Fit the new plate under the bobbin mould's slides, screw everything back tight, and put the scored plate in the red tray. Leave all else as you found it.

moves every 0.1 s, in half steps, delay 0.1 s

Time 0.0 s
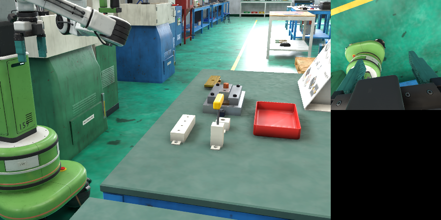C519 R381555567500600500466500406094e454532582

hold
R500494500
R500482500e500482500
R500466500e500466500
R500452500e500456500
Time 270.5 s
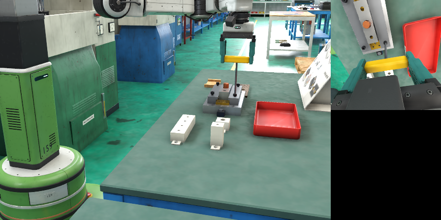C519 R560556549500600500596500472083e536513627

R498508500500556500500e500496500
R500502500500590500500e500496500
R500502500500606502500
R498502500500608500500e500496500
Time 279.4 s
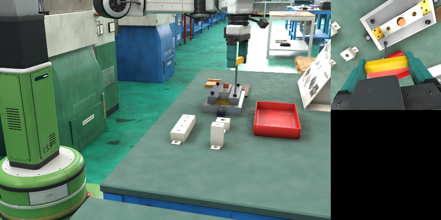C519 R560558550500600500553500585083e536512627

R500484500500494500500
R500482500500442500500
R500492500500408500500
R500498500500394500500
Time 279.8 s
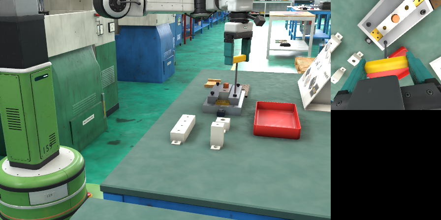C519 R560556550500600500564500577083e536511627

R498500500500392500500
R498500500500392500500e500496500
R500498500500394500500e500484502
R500498502500394500500
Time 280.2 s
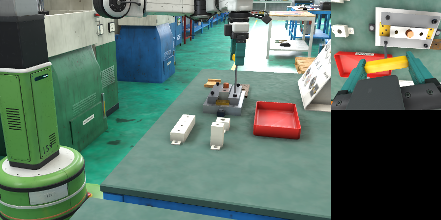C519 R560556550500600500489500599083e536513627

R498500502500392500500e500494500
R498500500500392500500
R500498500500392500500
R500498500500392500500e500502500
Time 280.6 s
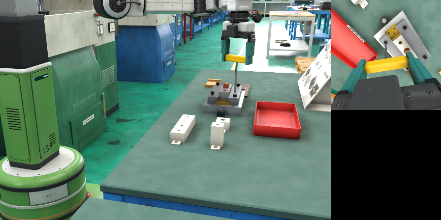C519 R560556550500600500421500561083e536511628

R498500500500392500500
R498500500500392500500
R498500500500392502500e500502500
R500498498500392500500
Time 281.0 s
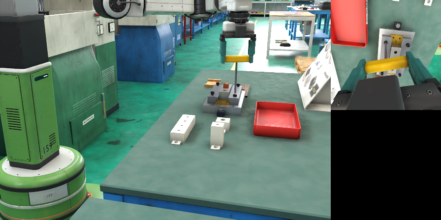C519 R560556550500600500400500495083e536513627

R500498498500392500500
R498498498500392500500e500488502
R500498500500392500500
R500498500500392500500e500496500
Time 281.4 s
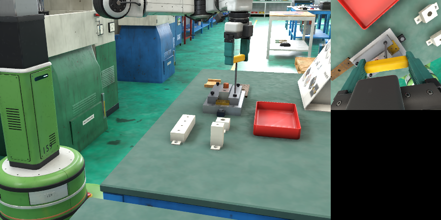C519 R560556550500600500442500418083e536512627

R500500500500392500500
R500500500500392500500e500502500
R500500500498394500500
R500498500500392500500e500502500
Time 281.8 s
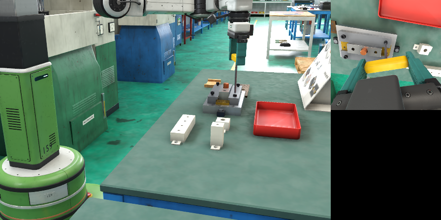C519 R560556550500600500519500402083e536512627

R500498500500392500500
R500498498500392500500e500502500
R500500500500400500500
R500500500500438500500
